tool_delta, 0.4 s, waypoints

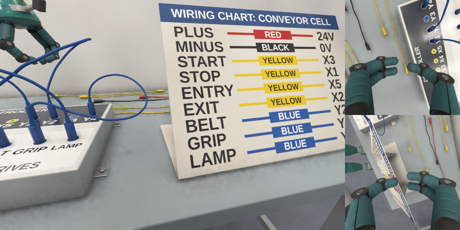R 152 -164 389, -23 97 2, 10 0 100, 17, tips 0 -18 130, 12 16 130, -12 17 130. L -347 26 409, 22 97 -4, -16 0 -99, 17, tips 0 18 129, 12 -16 131, -12 -17 131. Base. Head 0 23. Camera 984, 0 39 92, 100 0 0

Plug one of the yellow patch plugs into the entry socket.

R500500500500500500499t500501500i500500500m500501500 L500500500500500500499t500500500i500500500m500500500 B537432544
